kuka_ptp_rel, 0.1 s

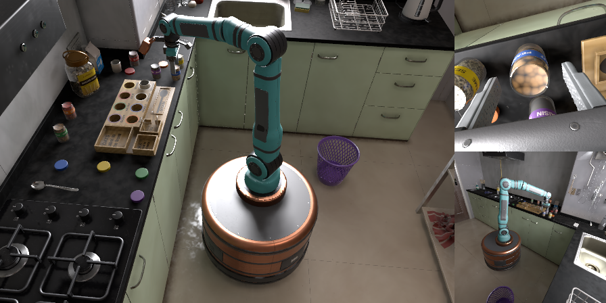R joints -57 1 106 0 73 -37, 385 499 895, 0 0 -100, -100 -7 0, 74. Base. Camera -1121 21 1953, 68 9 -73, 15 -99 2

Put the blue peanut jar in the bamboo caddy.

PTP_REL {A1 -0.01, A2 0.14, A3 0.41, A4 0.00, A5 -0.56, A6 0.02}
